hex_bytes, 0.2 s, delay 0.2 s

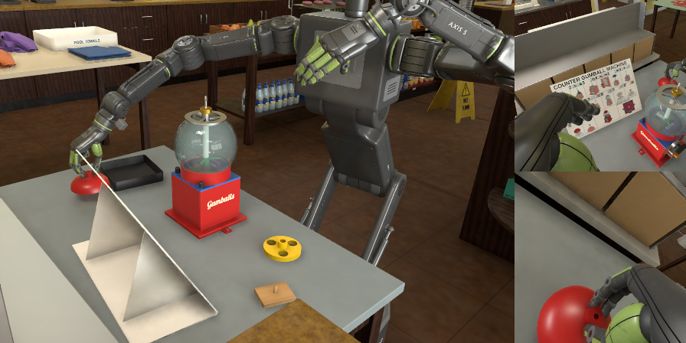R -487 636 1296, -1 100 1, -84 -1 -54, 15, tips 17 32 124, 24 63 125, 7 60 124, -10 43 55, -22 42 51. L 153 233 1016, -23 86 45, 89 0 46, 96, tips 15 12 123, 21 -106 124, 4 -106 125, -13 -107 122, -28 -104 102. Base. Camera 722, 2 43 90, 100 -5 0

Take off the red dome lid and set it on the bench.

80580488F800800800FF6800800800800800800800800800800800800800800800800800800800800800000800800800800800800800800800800800800800800800800800800
